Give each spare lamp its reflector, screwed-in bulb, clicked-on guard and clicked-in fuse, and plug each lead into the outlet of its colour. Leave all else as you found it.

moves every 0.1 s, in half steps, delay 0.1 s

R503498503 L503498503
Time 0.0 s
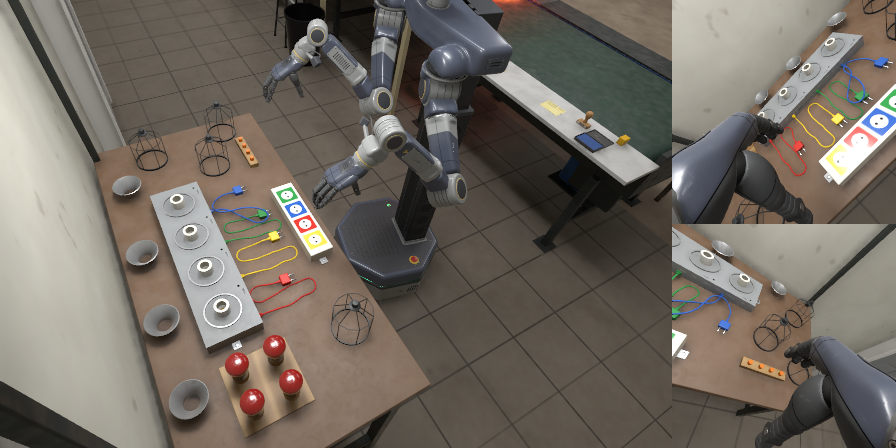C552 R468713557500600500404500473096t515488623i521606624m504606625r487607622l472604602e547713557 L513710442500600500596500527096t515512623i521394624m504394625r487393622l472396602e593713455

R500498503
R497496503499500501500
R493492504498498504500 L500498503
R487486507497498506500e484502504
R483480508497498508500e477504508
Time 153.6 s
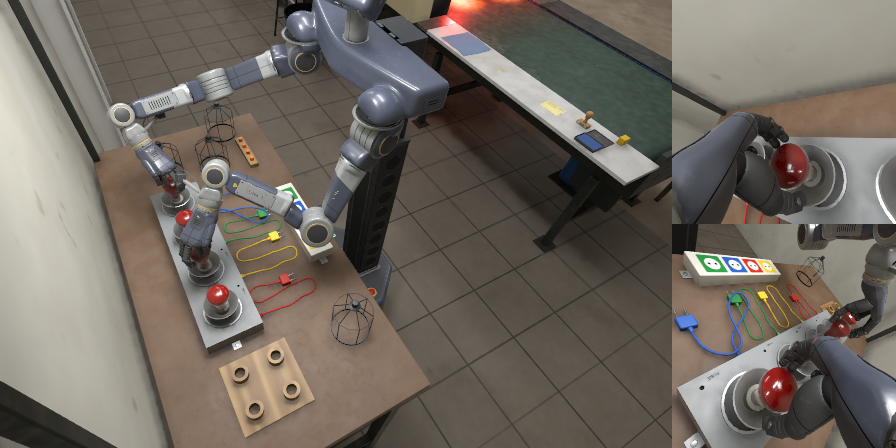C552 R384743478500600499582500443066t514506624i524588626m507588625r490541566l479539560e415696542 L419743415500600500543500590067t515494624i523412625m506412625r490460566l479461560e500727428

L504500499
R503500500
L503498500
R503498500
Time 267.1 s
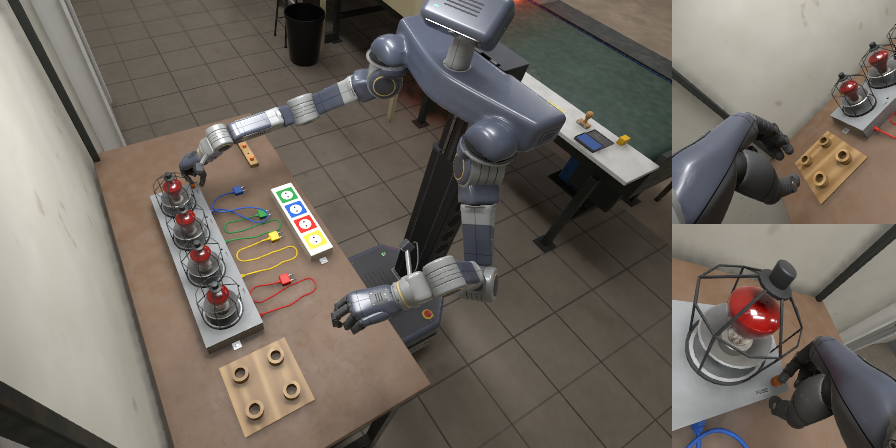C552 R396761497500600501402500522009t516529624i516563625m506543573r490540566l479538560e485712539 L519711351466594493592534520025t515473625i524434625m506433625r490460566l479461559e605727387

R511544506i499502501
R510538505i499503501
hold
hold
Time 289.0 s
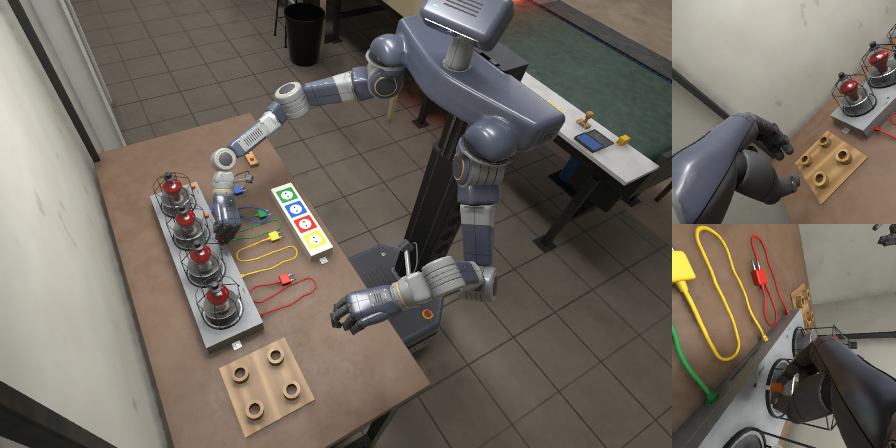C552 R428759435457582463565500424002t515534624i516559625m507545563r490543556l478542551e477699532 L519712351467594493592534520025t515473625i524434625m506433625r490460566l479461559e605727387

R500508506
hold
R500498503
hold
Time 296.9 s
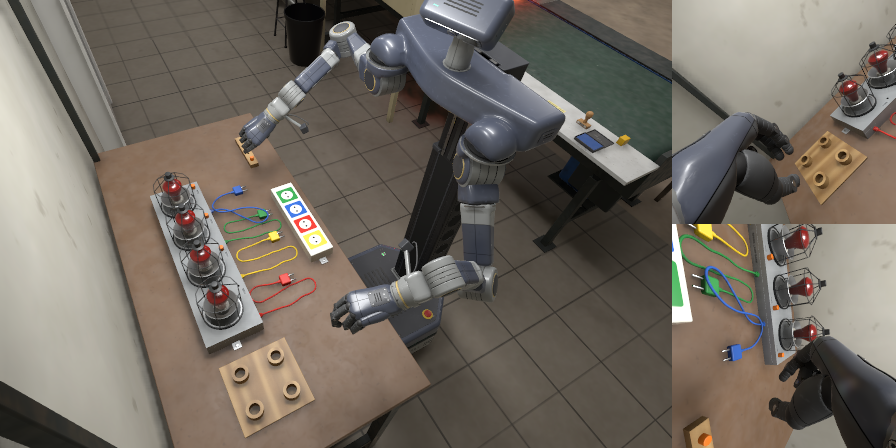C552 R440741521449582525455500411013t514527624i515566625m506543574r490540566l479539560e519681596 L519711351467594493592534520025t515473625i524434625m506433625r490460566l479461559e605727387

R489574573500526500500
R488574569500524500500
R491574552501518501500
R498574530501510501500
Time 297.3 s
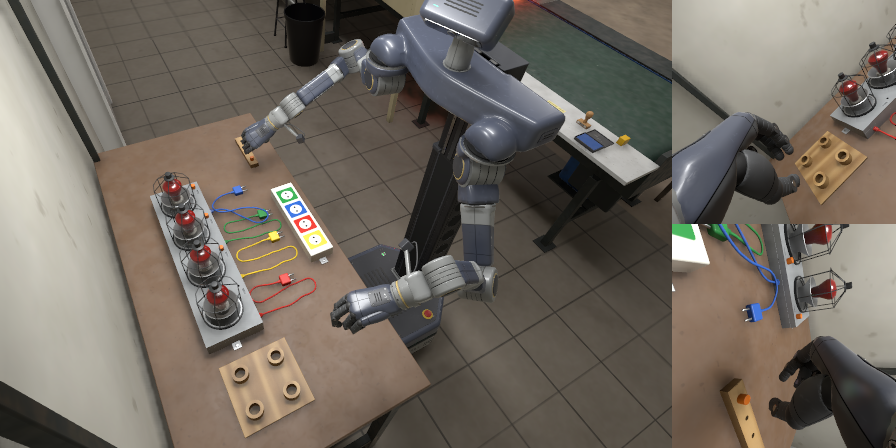C552 R437759540456582536436500424013t514527624i515566625m506543574r490540566l479539560e528696595 L519711351467594493592534520025t515473625i524434625m506433625r490460566l479461559e605727387

R501558510500504500500
R501532501
R501512499
hold
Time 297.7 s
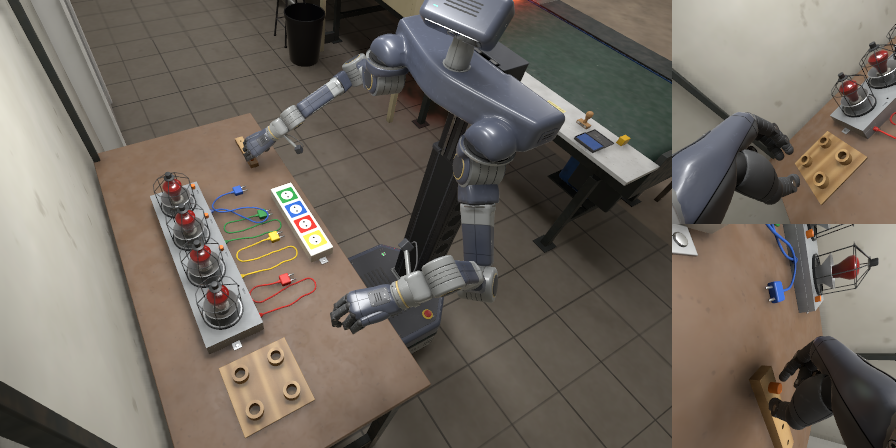C552 R436772544458582539432500427013t514527624i515566625m506543574r490540566l479539560e532705591 L519711351467594493592534520025t515473625i524434625m506433625r490460566l479461559e605727387

hold
R501498501
hold
Rt501505500i500496500
hold
Rt500505500i500496500
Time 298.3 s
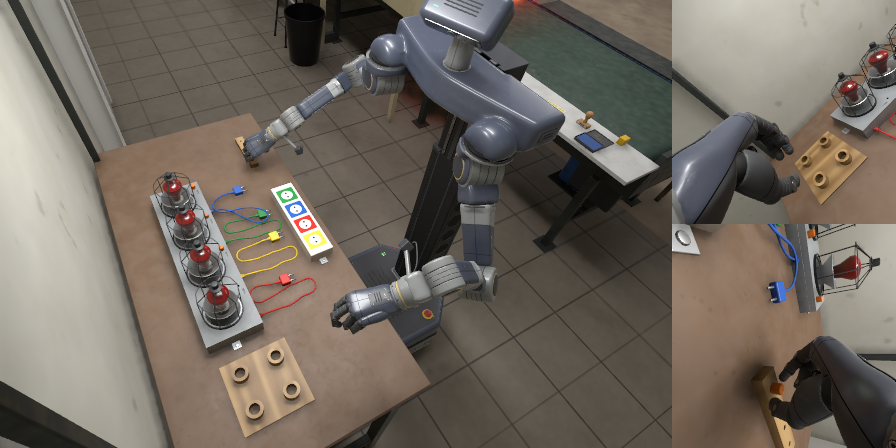C552 R436773544458582539432500427012t514527624i515566625m506543574r490540566l479539560e532706591 L519711351467594493592534520025t515473625i524434625m506433625r490460566l479461559e605727387

Rt500504500i500496500
Rt500504500i500496500
Rt500504500i500496500
Rt500502499i500497499
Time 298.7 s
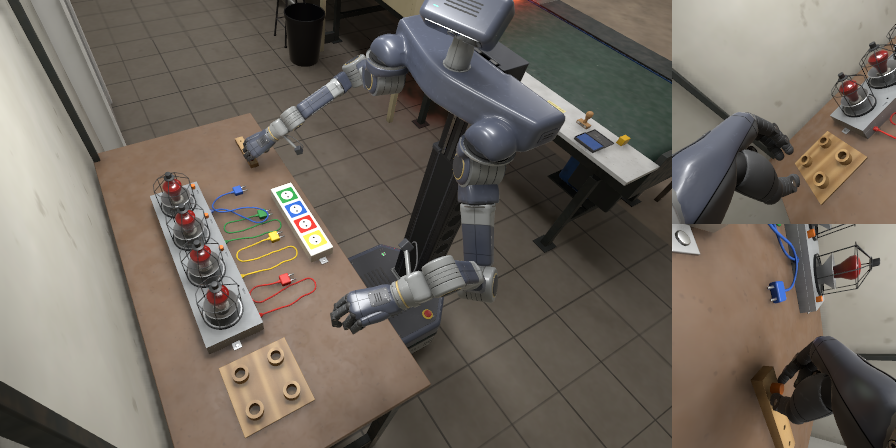C552 R436772544458582539432500427004t515533625i515561626m506543574r490540566l479539560e532706591 L519711351467594493592534520025t515473625i524434625m506433625r490460566l479461559e605727387

Rt501507497i502492497m500500498r500500498l500500498
Rt501513495i502488495m500500497r500500497l501500497
Rt501514495i502488495m500500497
Ri502488496m500500497r500500497l501501497
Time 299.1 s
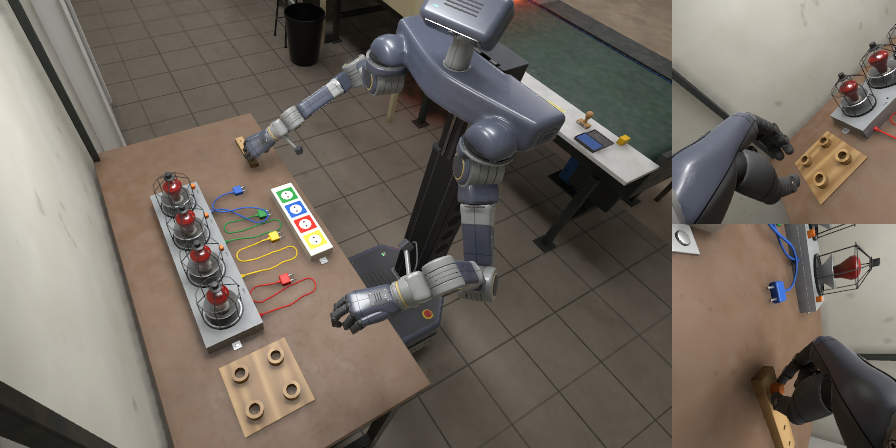C552 R436772544458582539432500427002t515534624i516559625m506543572r490540564l479539558e532706591 L519711351467594493592534520025t515473625i524434625m506433625r490460566l479461559e605727387

Rt502513496m500500497r500500497
Rm500500497l500500498
Rm500500497r500500497l500500498
hold
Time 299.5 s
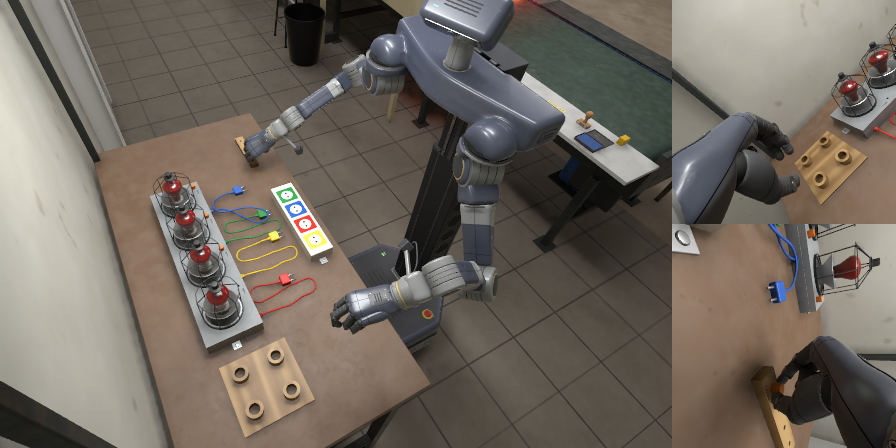C552 R436772544458582539432500427001t515535624i516559625m506543569r491540561l479540555e532706591 L519711351467594493592534520025t515473625i524434625m506433625r490460566l479461559e605727387

Rm500500497r500500497l500501498
hold
Rm500500497r499501498l500501498
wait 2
R501494501m500501499r500502499l500501499
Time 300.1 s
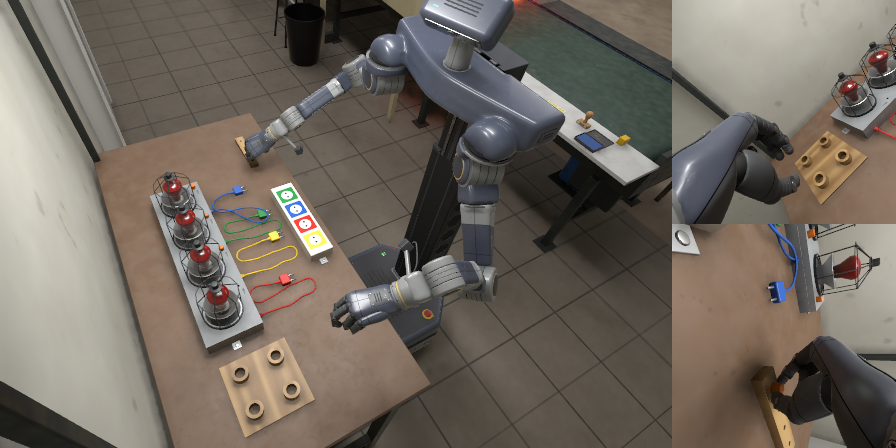C552 R436772544458582539432500427001t515535624i516559625m506544564r490541557l479541552e532706591 L519711351467594493592534520025t515473625i524434625m506433625r490460566l479461559e605727387

R501484499
R503454489500496500500
R504424475500492500500
R506424448500486500500
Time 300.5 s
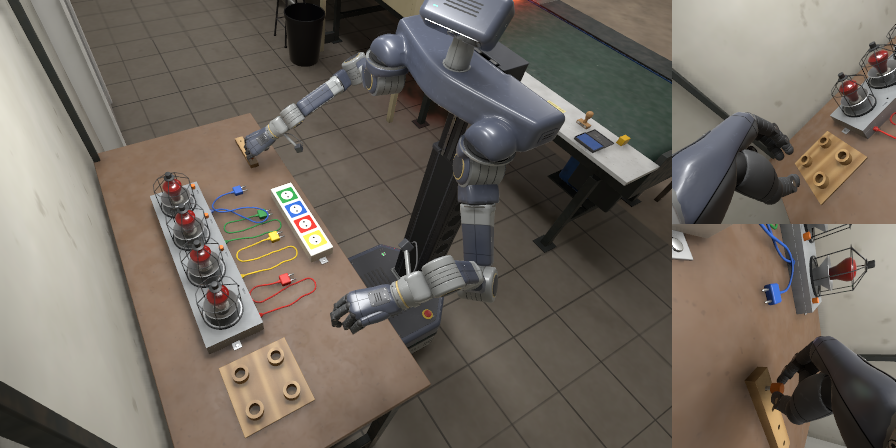C552 R436768543458582538433500426002t515535624i516559625m507545563r490542556l478542551e531702593 L519711351467594493592534520025t515473625i524434625m506433625r490460566l479461559e605727387

R508436424500478500500
R508444413500476500500
R508446410500476500500
R510448411500474500500e438462484
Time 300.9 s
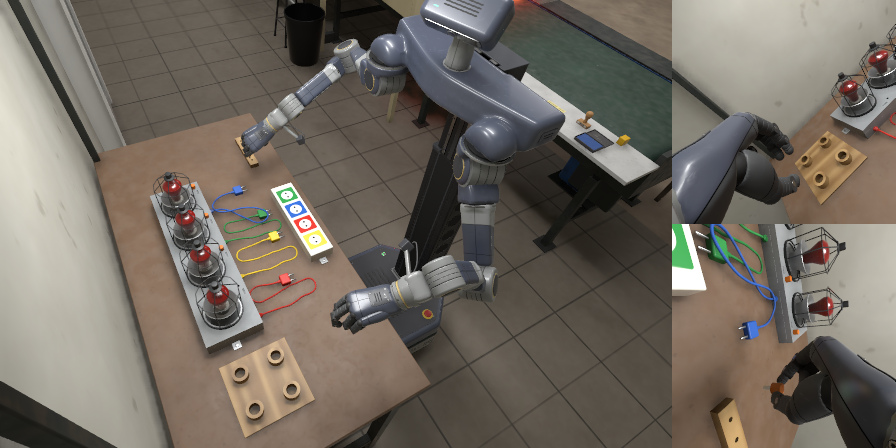C552 R437754530453582533442500418002t515535624i516559625m507545563r490542556l478542550e522693594 L519711351467594493592534520025t515473625i524434625m506433625r490460566l479461559e605727387

R510450411500474500500e434456480
R510456408500474500500e433464473
R508462404499474501500e433474464
R508470401499474501500t503512496
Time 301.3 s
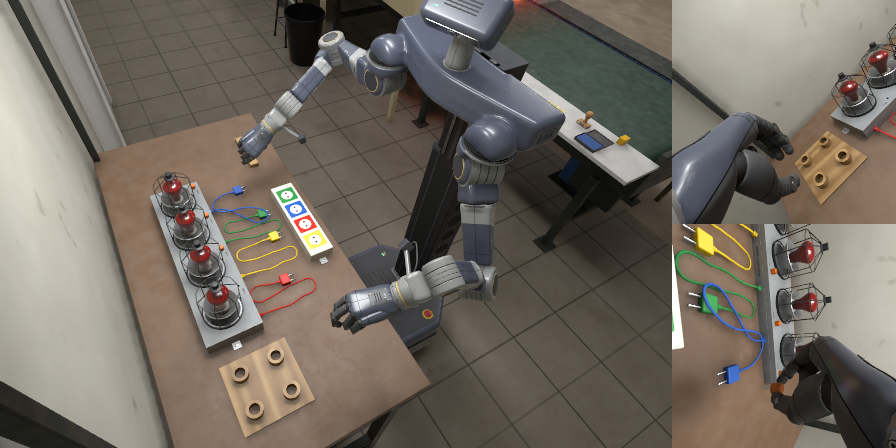C552 R439743510448582524459501409002t515535624i516559625m507545563r490542556l478542550e507685589 L519711351467594493592534520025t515473625i524434625m506433625r490460566l479461559e605727387

R508480401500474500500
R510486400500474500500
R508492398499474501500
R508496398499474501500e442490433
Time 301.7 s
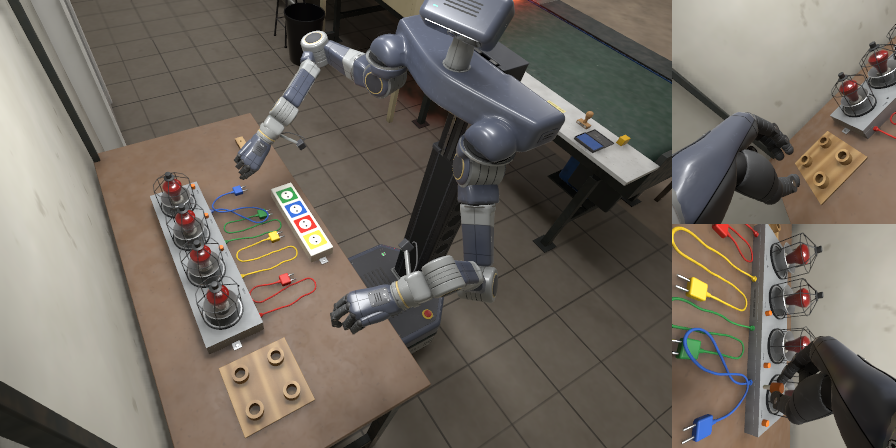C552 R440738484444582512481501402002t516535624i516559625m507545563r490542556l478542550e493681578 L519711351467594493592534520025t515473625i524434625m506433625r490460566l479461559e605727387

R510500400500474500500
R510502400500474500500
R508504398497474500500
R507510400497474500500
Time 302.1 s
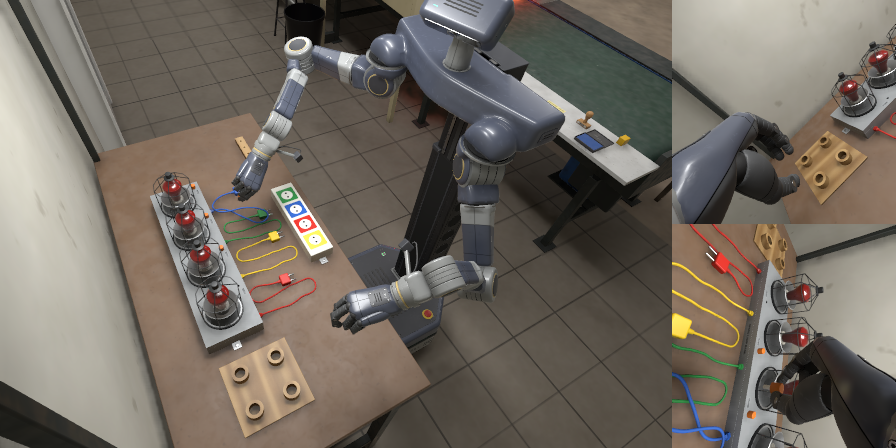C552 R442738461443582500501501400002t516535624i516559625m507545563r490542556l478542550e481679562 L519711351467594493592534520025t515473625i524434625m506433625r490460566l479461559e605727387

R508516401499474501500e467492413
R508522404500474500500e472490406
R508524404500476500500e480498409
R508528404499476501500e487504408
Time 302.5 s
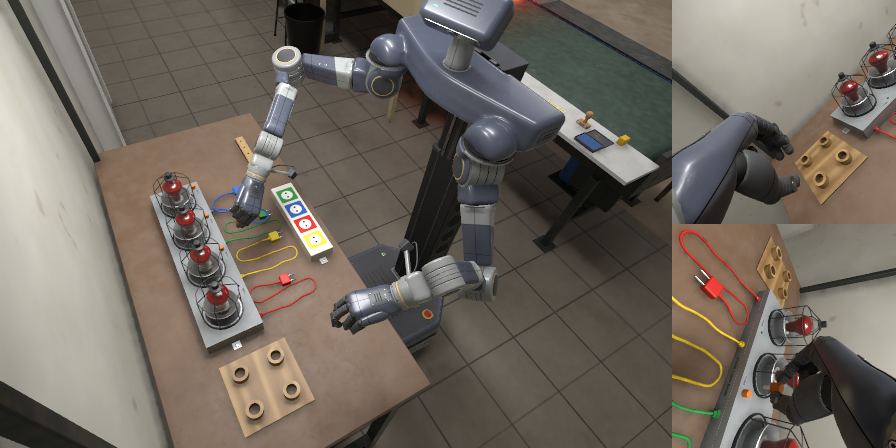C552 R443741438444582489520500402002t516535624i516559625m507545563r490542556l478542550e473677543 L519712351467594493592534520025t515473625i524434625m506433625r490460566l479461559e605727387

R508534407499474501500e495522408
R505536407499474501500e505544410
R507536408497476500500
R508548427499480499500
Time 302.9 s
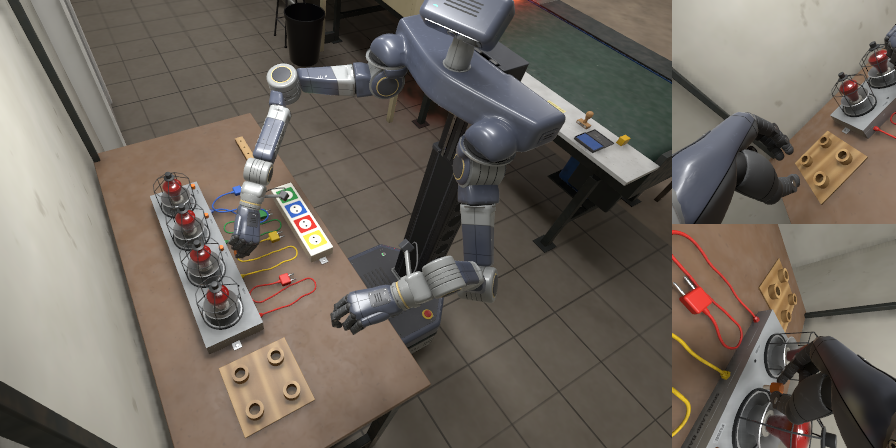C552 R444749416447582478538501408002t516535624i516559625m507545563r490542556l478542550e472682523 L519712351467594493592534520025t515473625i524434625m506433625r490460566l479461559e605727387

R507558452500484500500
R505546479
R501526499
R501510504
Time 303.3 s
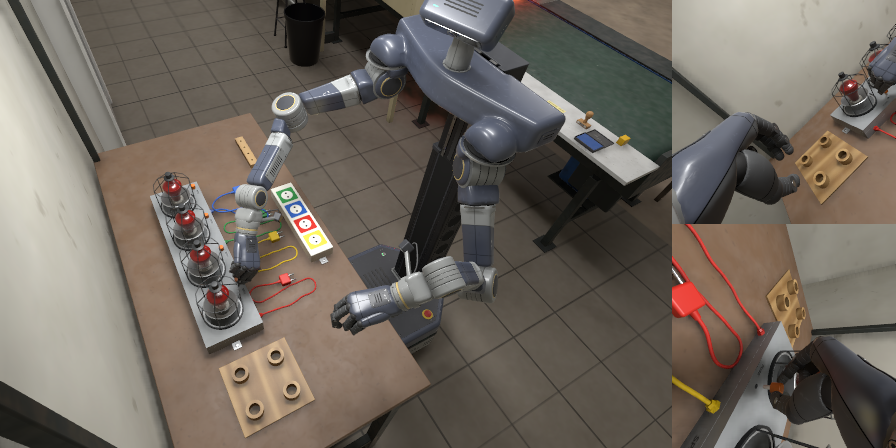C552 R446760403450582473549500413002t516535624i516559625m507545563r490542556l478542550e477695510 L519712351467594493592534520025t515473625i524434625m506433625r490460566l479461559e606727387

hold
hold
hold
R501496504497500500500
R500496506496500501500
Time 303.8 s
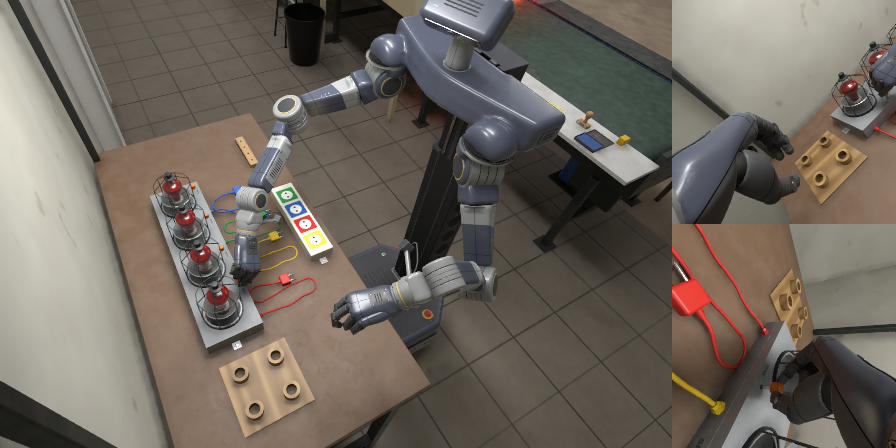C552 R445761403450582472549500413002t516535624i516559625m507545563r490542556l478542550e478696510 L519712351467594493592534520025t515473625i524434625m506433625r490460566l479461559e605727387

R500500506496500501500
R501504504
R503506503
R503506503
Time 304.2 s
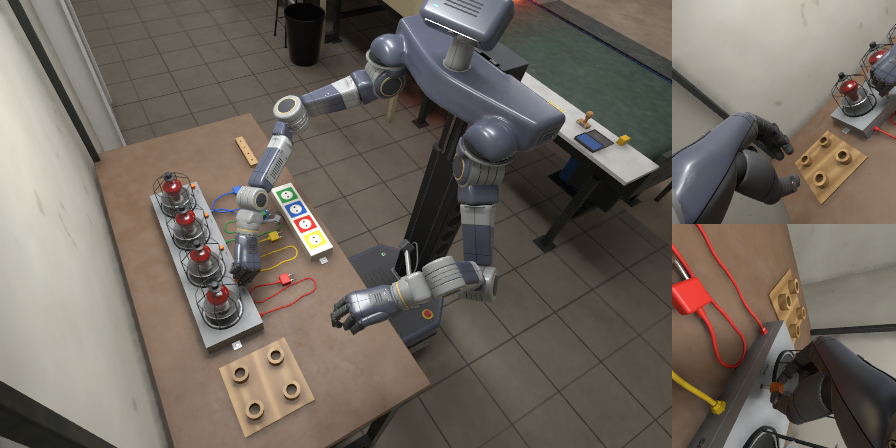C552 R445762404450581470549498413002t516535624i516559625m507545563r490542556l478542550e478698512 L519712351467594493592534520025t515473625i524434625m506433625r490460566l479461559e605727387

R503506503
R501506501
hold
hold
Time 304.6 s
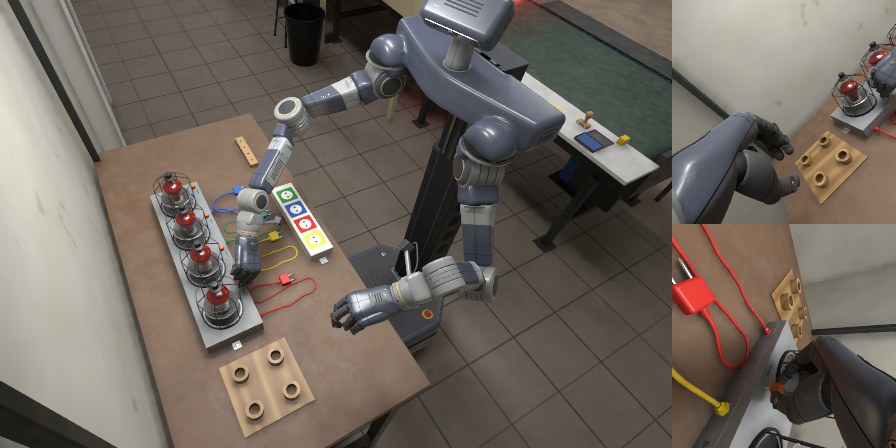C552 R445763403450581470549498413002t516535624i516559625m507545563r490542556l478542550e479699511 L519712351467594493592534520025t515473625i524434625m506433625r490460566l479461559e605727387

R501500504
hold
Rt501509498i501490497
Rt500503499i500497499
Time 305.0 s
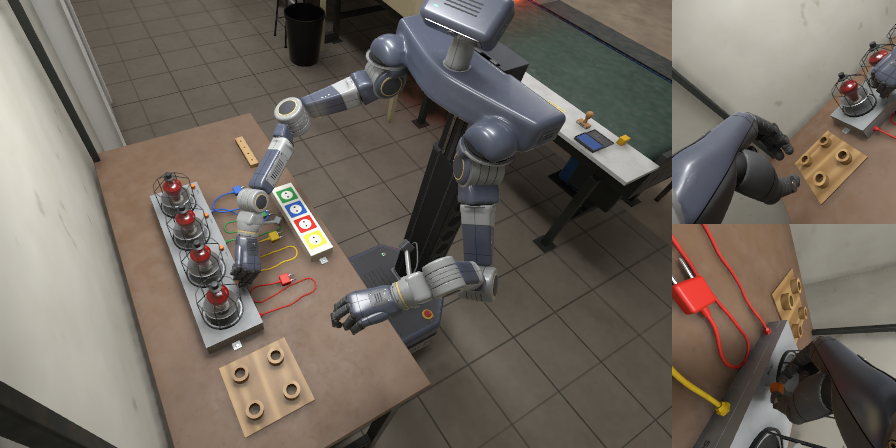C552 R445763404450581470549498413002t516535624i516559625m507545563r490542556l478542550e479699511 L519712351467594493592534520025t515473625i524434625m506433625r490460566l479461559e605727387

Rt500499500i500501500
Rt500498500i500502500
Rt500498500i500502500
hold
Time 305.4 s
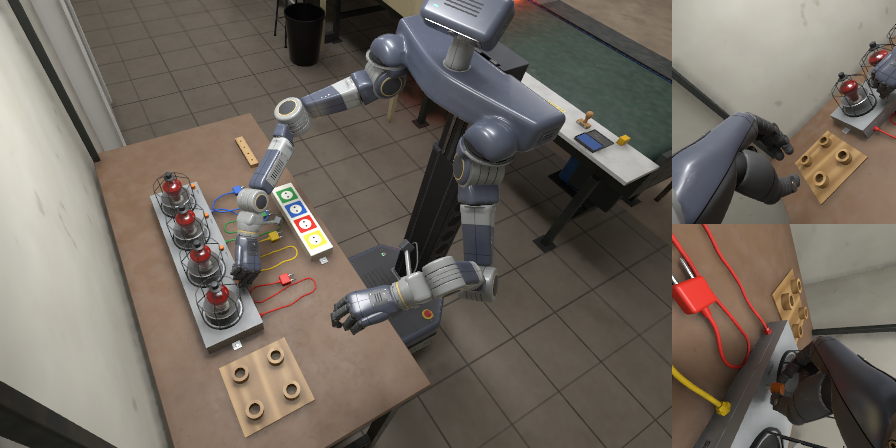C552 R445763404450581470549498413005t515533624i516561625m507545563r490542556l478542550e479699511 L519712351467594493592534520025t515473625i524434625m506433625r490460566l479461559e605727387

hold
Rt500498500m500498503r500498503l500499501
Ri499501500m500499507r500498506l501498505
R501492501t500498500i499502500m500499507r500498506l500498504e496490496
R501486501m500500503r500500503l501499506
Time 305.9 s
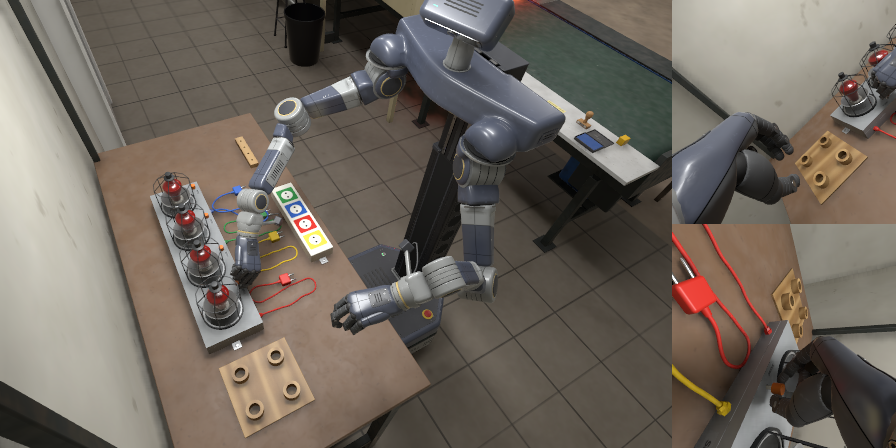C552 R445763404450581470549498413007t515531624i516563625m507543566r490541559l478541552e479699511 L519712351467594493592534520025t515473625i524434625m506433625r490460566l479461559e606727387

R500478506m500500502r500500502
R497476511m500500502r500500502l500500504
R495486518r500500502l500500502
R492502524m500500502r500500502
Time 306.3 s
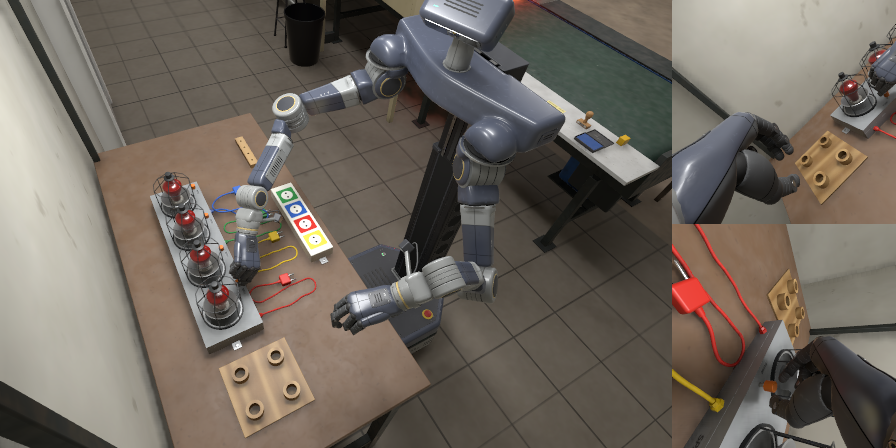C552 R445760404450581470549498413009t515530624i515565625m507543571r490540563l479539558e477696513 L519712351467594493592534520025t515473625i524434625m506433625r490460566l479461559e605727387

R495516518m500500502r500500502
R500524508
R504530507m499501502
R504532507i500498500
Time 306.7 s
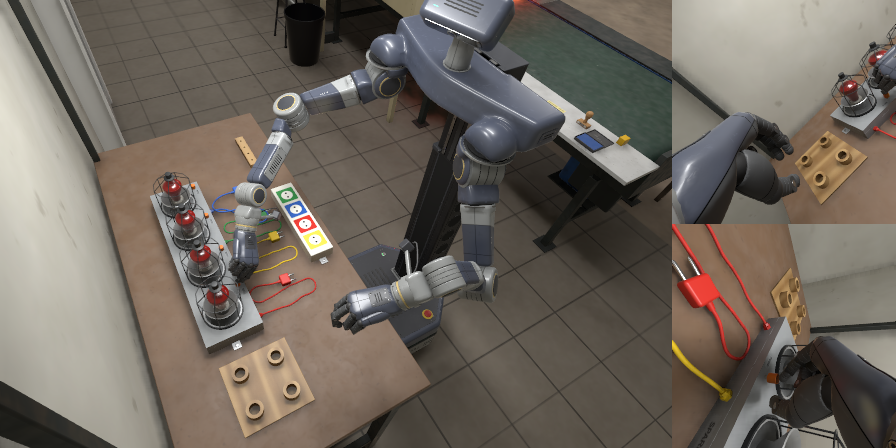C552 R444762407449581469549498413009t515530624i515566625m507543573r490540566l479539559e478698515 L519711351467594493592534520025t515473625i524434625m506433625r490460566l479461559e605727387

R503538509i501496500
R505542509
Ri501496500
R503536509i501496500
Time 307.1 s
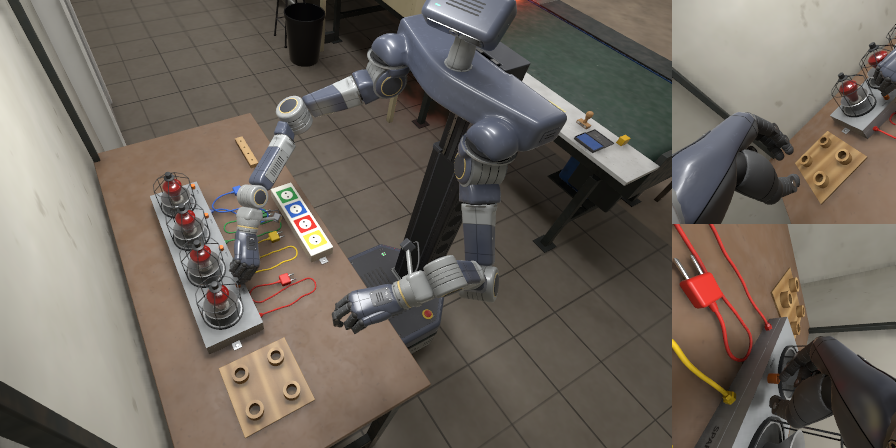C552 R444763407449580468548496413010t515530624i515566626m506543574r490540566l479539559e479701515 L520711351466594493592534520025t515473625i524434625m506433625r490460566l479461559e605727387

hold
Ri501495499
hold
R503528506
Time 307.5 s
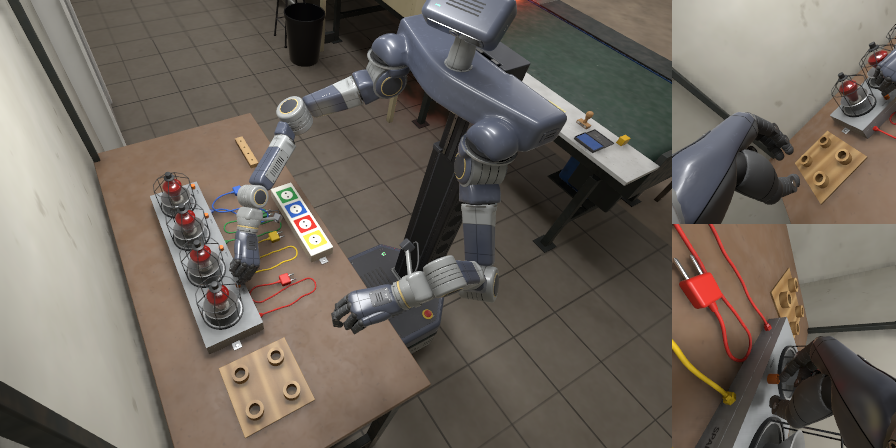C552 R444763407449579467548495413010t515530624i515565625m506543574r490540566l479539559e479702516 L520711351466594493592534520025t515473625i524434625m506433625r490460566l479461559e605727387

R503518506
R503504503i501495500e493478493
R506484503
R511444506
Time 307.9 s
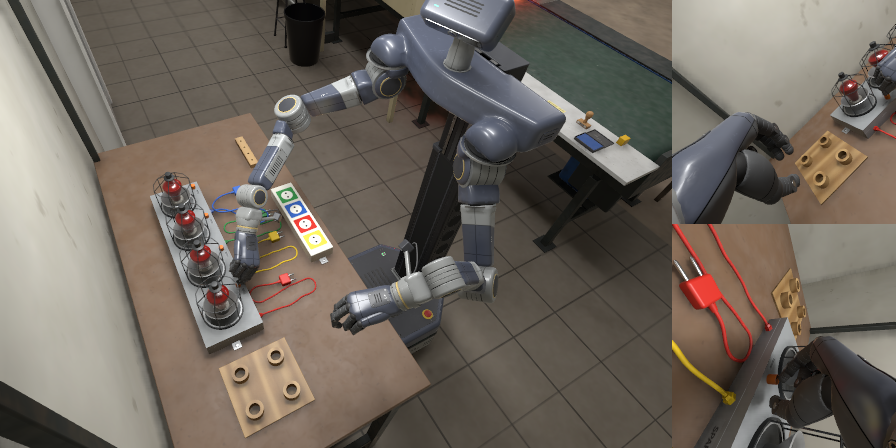C552 R444763407450581469549497413008t515530624i515563626m506543574r490540566l479539559e478700515 L519712351467594493592534520025t515473625i524434625m506433625r490460566l479461559e605727387

R514402509i500501500
R512390510i499503500e475422518
R507396507i499503500e483430511
R501420501e491452505
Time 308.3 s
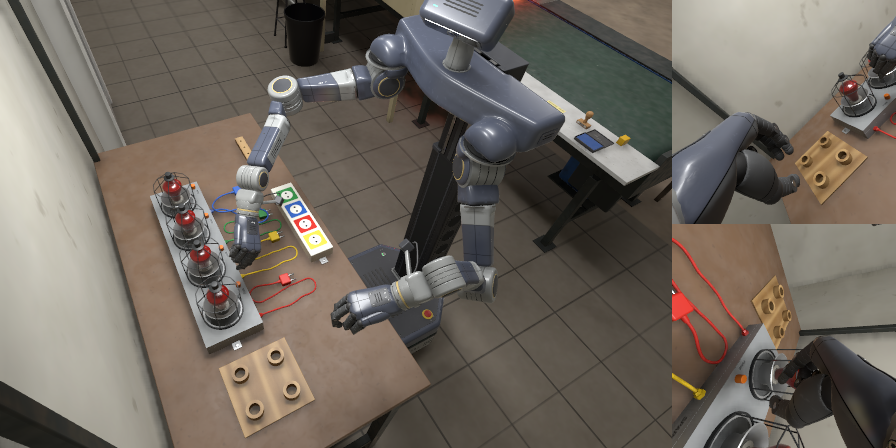C552 R446743408449581470549498413008t515530624i516562625m506544574r490540566l479539559e473686519 L519711351467594493592534520025t515473625i524434625m506433625r490460566l479461559e605727387

R500448500
R501474501
Ri500501500
hold
